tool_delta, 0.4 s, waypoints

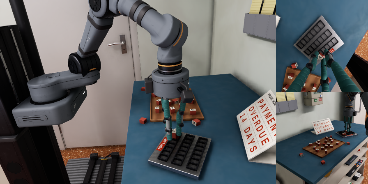R 72 361 506, 0 100 1, -49 1 -87, 26. Base. Camera 424, -4 39 92, 100 9 0

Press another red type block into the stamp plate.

R499501514500500497474 B500500500
